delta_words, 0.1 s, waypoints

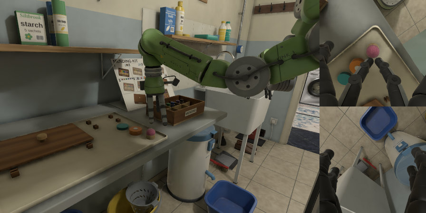R 652 269 1139, 0 100 0, -100 0 -8, 126, tips 18 -74 147, 18 74 147, -18 74 147, -18 -74 147. L -3 238 624, 9 100 2, 13 1 -99, 126, tips 18 106 126, 18 -74 146, -18 -5 154, -18 12 155. Base. Camera 331, 1 31 95, 100 -5 0

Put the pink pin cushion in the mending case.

R tipaway 0 L left 2 down 3 near 4 tipnear 1 tipleft 1t500500500i500501501m500500500r500500500 B501500500
